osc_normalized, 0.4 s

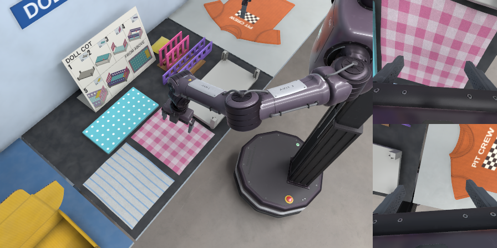R 435 -346 259, 0 0 -100, 0 -100 0, 110. L 564 262 105, 8 -2 -100, -98 18 -8, 110. Base. Camera 329 873 1203, 16 -49 -86, -95 -31 0

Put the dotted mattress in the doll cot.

[0.001, 0.002, 0.000, 0.000, 0.000, 0.000, -1.00, -0.015, 0.197, 0.100, 0.016, 0.100, 0.042, -1.00, 0.000, 0.000, 0.000]
